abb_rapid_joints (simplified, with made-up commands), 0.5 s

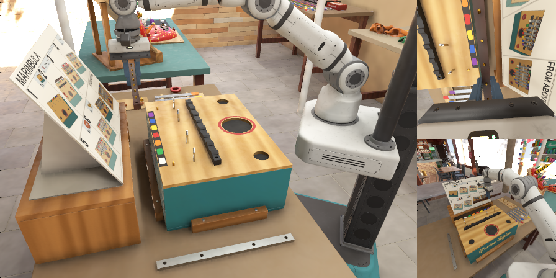R joints -30 49 46 0 84 -94, 664 353 256, 0 0 -100, 82 57 0, 17. Torso joints 415. Base. Camera 154 1104 609, 28 -80 -53, -94 -34 1
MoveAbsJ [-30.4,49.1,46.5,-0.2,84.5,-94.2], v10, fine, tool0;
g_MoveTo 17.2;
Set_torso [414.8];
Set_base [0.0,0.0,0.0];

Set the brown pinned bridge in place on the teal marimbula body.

MoveAbsJ [-40.8,42.7,64.1,-0.1,73.0,-84.2], v300, fine, tool0;
g_MoveTo 0.2;
